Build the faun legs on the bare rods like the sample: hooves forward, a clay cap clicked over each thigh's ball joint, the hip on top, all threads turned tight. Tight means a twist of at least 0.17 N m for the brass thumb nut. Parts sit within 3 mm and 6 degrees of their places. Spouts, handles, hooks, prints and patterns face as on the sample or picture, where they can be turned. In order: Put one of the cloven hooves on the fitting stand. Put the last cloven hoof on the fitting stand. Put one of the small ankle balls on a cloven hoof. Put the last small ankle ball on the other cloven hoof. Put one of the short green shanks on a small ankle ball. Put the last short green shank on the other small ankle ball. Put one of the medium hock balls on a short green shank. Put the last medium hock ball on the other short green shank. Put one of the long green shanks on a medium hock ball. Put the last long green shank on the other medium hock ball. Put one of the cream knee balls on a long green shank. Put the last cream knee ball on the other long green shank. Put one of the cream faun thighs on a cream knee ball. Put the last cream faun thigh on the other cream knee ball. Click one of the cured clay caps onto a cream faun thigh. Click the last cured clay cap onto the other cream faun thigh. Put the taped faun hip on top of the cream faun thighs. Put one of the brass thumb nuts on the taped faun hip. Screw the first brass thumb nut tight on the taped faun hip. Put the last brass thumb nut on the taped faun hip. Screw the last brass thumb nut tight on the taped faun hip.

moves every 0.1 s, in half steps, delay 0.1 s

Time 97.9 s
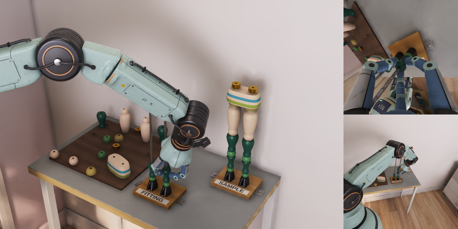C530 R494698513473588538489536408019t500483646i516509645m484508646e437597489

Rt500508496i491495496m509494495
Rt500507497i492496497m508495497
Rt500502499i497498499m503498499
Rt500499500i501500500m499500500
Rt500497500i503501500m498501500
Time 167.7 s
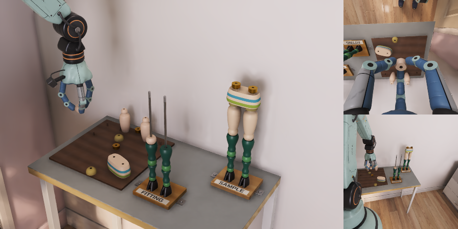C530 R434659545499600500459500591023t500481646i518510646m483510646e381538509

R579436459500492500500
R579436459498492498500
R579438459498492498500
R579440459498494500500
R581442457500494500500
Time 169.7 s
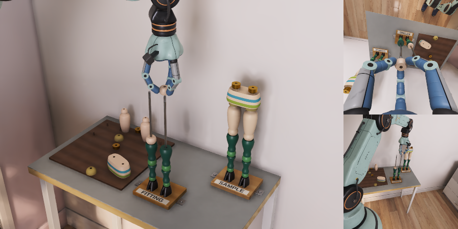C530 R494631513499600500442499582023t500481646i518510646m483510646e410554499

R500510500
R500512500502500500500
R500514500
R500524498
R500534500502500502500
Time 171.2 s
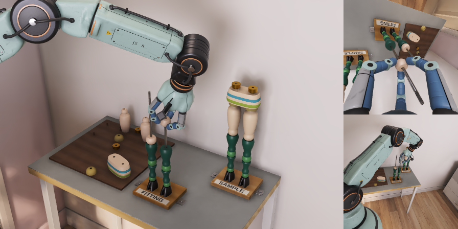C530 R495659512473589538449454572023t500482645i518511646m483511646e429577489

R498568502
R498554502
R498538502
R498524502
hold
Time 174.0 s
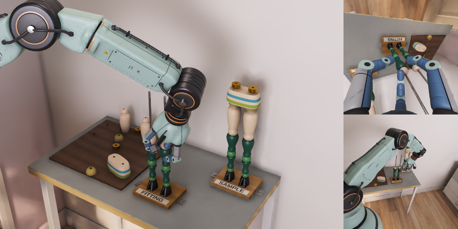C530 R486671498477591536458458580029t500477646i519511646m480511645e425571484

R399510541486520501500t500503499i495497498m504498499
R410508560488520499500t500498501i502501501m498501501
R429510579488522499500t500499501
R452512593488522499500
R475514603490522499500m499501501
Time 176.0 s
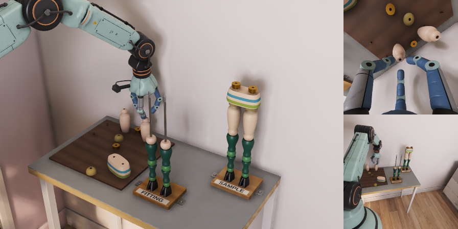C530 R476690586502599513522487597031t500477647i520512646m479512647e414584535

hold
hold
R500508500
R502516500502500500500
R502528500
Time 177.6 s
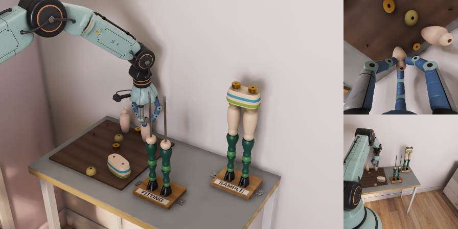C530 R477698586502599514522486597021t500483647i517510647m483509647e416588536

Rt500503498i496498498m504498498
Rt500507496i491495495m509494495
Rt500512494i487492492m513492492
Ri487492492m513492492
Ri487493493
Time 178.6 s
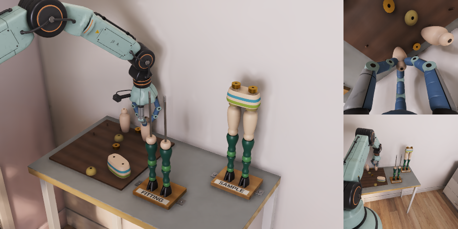C530 R477698586502599514522486597017t500484646i515509646m485508646e416588536

R500474498
R501450492
R501428484
R502418466
R505414450
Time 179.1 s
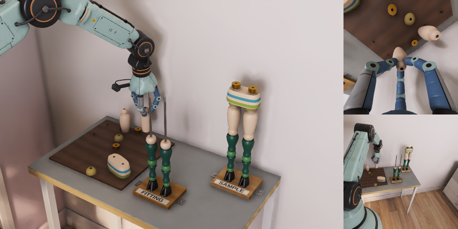C530 R477683582503599514522486597017t500484646i515509646m485508646e413577532

R508414444
R508414442
R508414442
R506414442500502500500
R506416442
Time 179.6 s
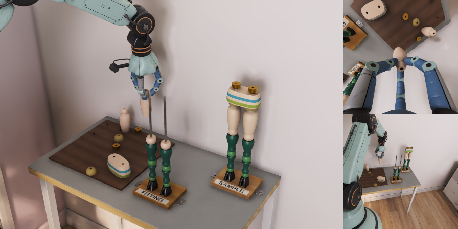C530 R479659567503599514522485596017t500484646i515509646m485508646e407561520

R506414442498502502500
R508412444
R508414444
R508418444
R506416444500502500500
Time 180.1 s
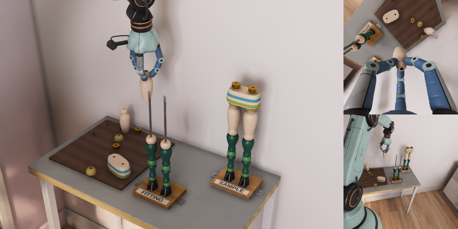C530 R480636551503599514523486596017t500484646i515509646m485508646e401551510

R506414442
R506418440
R508428432
R511444425498502500500
R511466419
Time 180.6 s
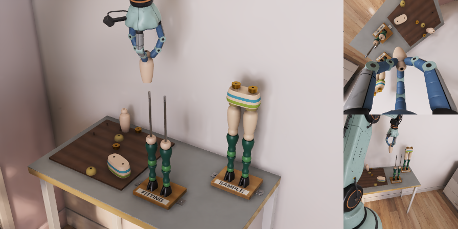C530 R482615533503599514525486596017t500484646i515509646m485508646e397545502

R509490422
R506502442
R504506466
R501504484
hold
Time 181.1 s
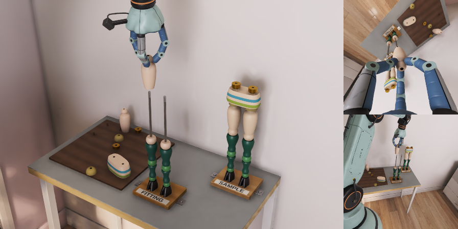C530 R484614519503599514525486596017t500484646i515509646m485508646e396543497

hold
hold
R500504502
R502508500
R502512500498500502500
R500514500
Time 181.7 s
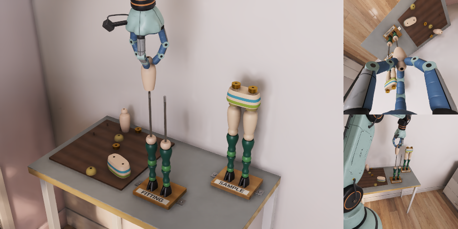C530 R484615519503599513525487596017t500484646i515509646m485508646e397544497

R500518500
R500524500
R500542500
R500562500
R500576500
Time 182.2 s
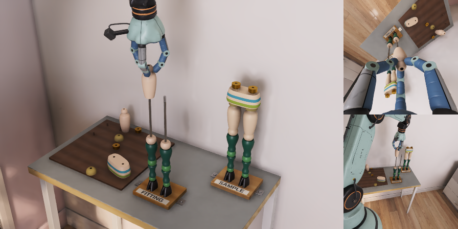C530 R484624519502599512525487596017t500484646i515509646m485508646e399545498

R500584500
R500586500
R500578500
R500560500
R500540500
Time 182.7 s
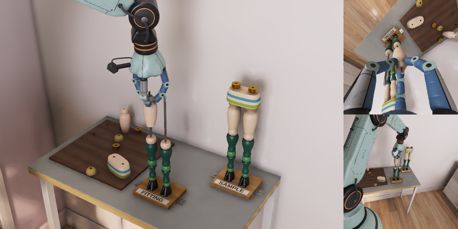C530 R484646519502599512525487596017t500484646i515509646m485508646e404550499

R500526500
R500518500
hold
R500502500
hold
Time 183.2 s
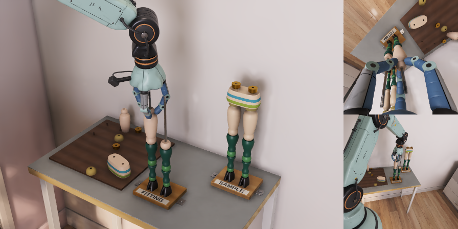C530 R484652519502599512525487596017t500484646i515509646m485508646e406551499

hold
Rt500505498i494496497m507496497
Rt500499500i499500500m501500500
Rt500498500i502501500m498501500
Rt500496500i503502500m496502500
Rt500494500i504503500m495503500
Ri504503500
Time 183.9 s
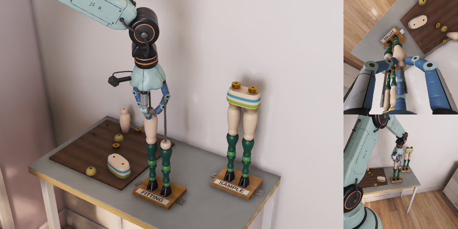C530 R484652519502599512525487596024t500481647i518510646m482510646e406551499

Ri501501500m498501500
hold
hold
hold
R500488500
R496476504
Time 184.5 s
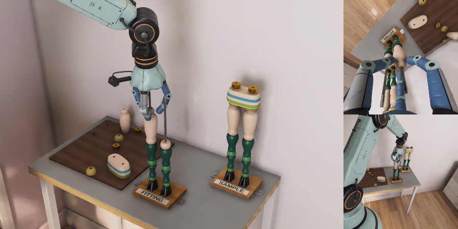C530 R484651519502599512525487596030t500477647i520512646m480511647e405550499

R479474521
R459480541
R448496563
R449512579
R462530586
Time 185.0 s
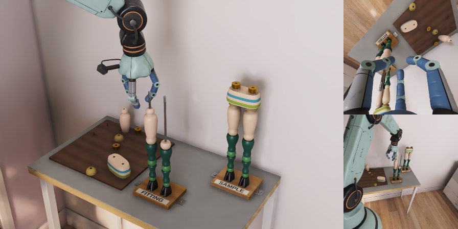C530 R473648533503599512525488596030t500477647i520512646m480511647e398546504

R474544588
R480550589502498500500
R480552591
R480548589
R480548589
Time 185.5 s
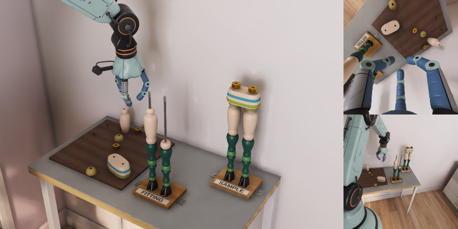C530 R467661557502599512524487596030t500477647i520512646m480511647e401553516

R480550591502498500500
R480550589
R480550589
R480550589
R480550589502498498500
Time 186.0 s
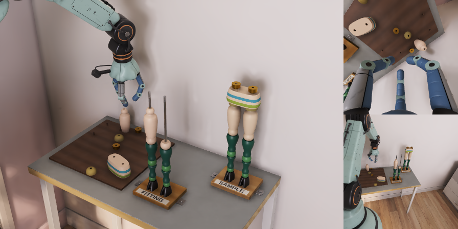C530 R462675582502599512523487596030t500477647i520512646m480511647e404565530

R478550587
R481552577
R484550565
R487538541502498500500
R492526524
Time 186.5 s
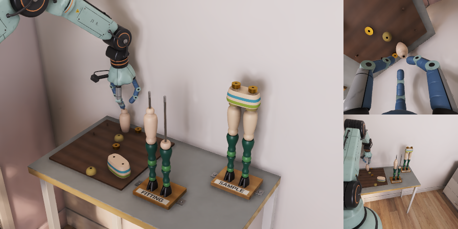C530 R457689601502599513522487597030t500477647i520512646m480511647e404578542

R497512510
hold
R500500500
hold
R500502500
R500508498
R500516498
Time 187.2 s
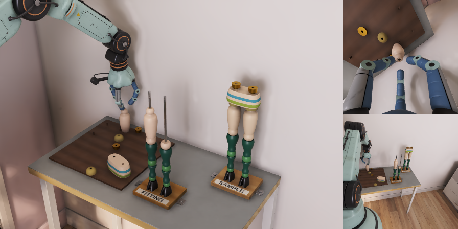C530 R457690603502599514522486597030t500477647i520512646m480511647e405580543

R498526498
R498532500
R500528500
R500518500
R500508500
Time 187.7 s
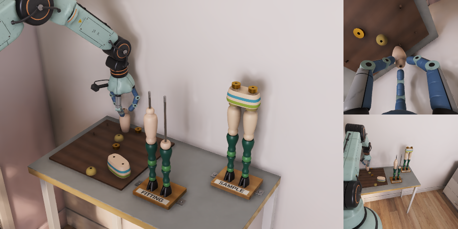C530 R457697602502599513522486597030t500477647i520512646m480511647e406584544

hold
hold
R500500500t500506500i497498501m505498500
hold
Rt500506500i496498500m505498500
Rt500506500i495497500m505497500
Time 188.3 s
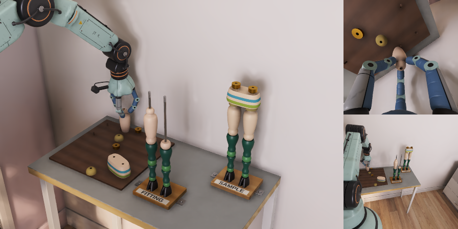C530 R457698602502599514522486597023t500482647i518510647m483510647e406584544

Rt500501500i495497500m500499500
Rt500503498i496498498m503498498
Rt500507496i492495495m509494495
Rt500509495i491494494m512494494
Rt500508496m511494495
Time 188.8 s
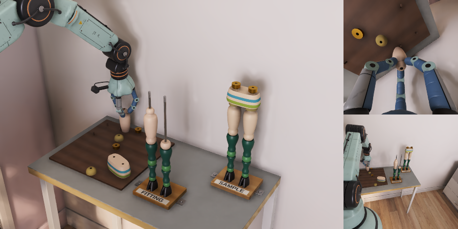C530 R457698602502599514522486597018t500483647i515509647m485509647e406584544

Rm510494495
hold
hold
R500486500
R502470496
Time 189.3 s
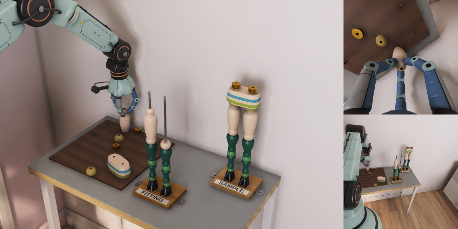C530 R457697602502599514522486597018t500484646i515509646m485509646e406584544

R507448482498496500500
R514432467498490500500
R522422447500486500500t500509496i489494494m511493494
R528424434500482500500t500510496i488493494m513492493
R531424428498480500500t500511495i487493493
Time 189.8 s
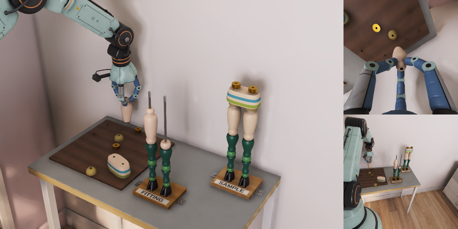C530 R461679591501599514511486598018t500484646i515509646m485509646e405570535

R531424428498480500500
R531424428498480502500
R531426430498480502500
R531426430498480500500
R531424430498480500500
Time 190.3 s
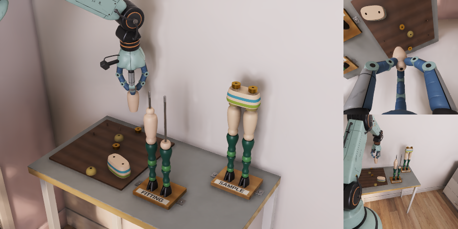C530 R470658572499599513492487599017t500484646i515509646m485509646e404559522

R531424428500480500500
R531426428500480500500
R531424428498480500500
R531424428498480500500
R531426428500480502500
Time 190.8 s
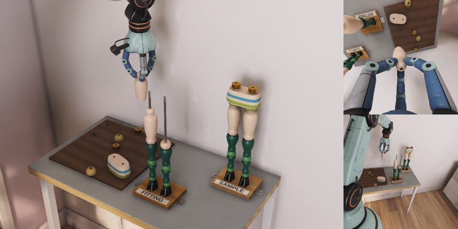C530 R478637552496599512473487595017t500484646i515509646m485509646e403552511

R533424428500480502500
R533426428500480500500
R531428428500480500500
R533436422500480500500
R536450416500480500500
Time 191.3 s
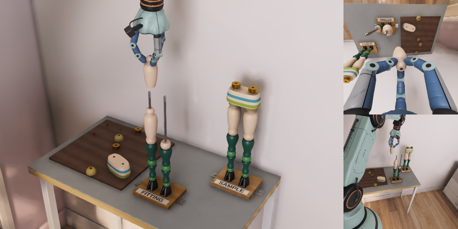C530 R486617531493599512455486588017t500484646i515509646m485509646e406552502

R538470414500480500500
R533492420500482500500
R526504442500488500500i488492493
R514506465498492500500
R507502486498496500500
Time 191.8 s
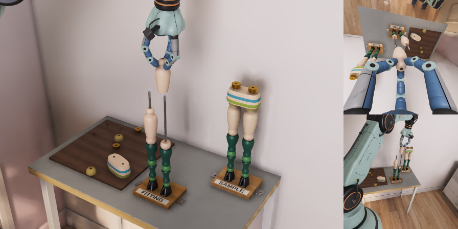C530 R494614513492599512443486581017t500484646i515509646m485509646e413557496

hold
R500500500
hold
R500500500
R498506500500500498500
R498510500500500496500
R498510500
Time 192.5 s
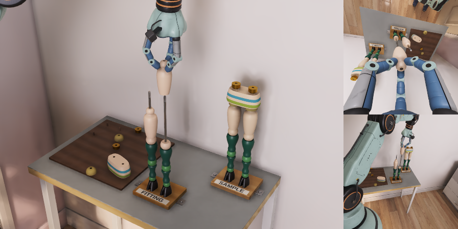C530 R494615512492599511443486581017t500484646i515509646m485509646e412556495

R500512500500500498500
R502516500
R500524500
R500542500
R500560500
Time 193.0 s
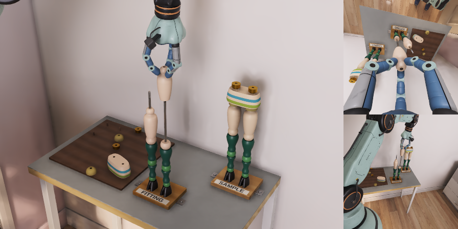C530 R494620512494599512443487581017t500484646i515509646m485509646e412556496

R500576500
R500584500i488492494m514492492
R500586500
R500580500
R500562500
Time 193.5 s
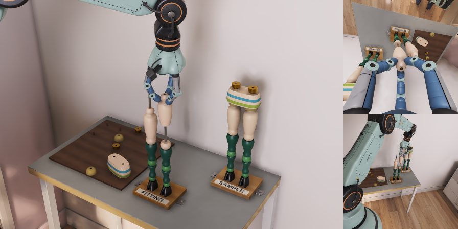C530 R494643512493599511443487581017t500484646i515508646m486509646e415559496

R498542500
R498528500
R500516500
R500508500
hold
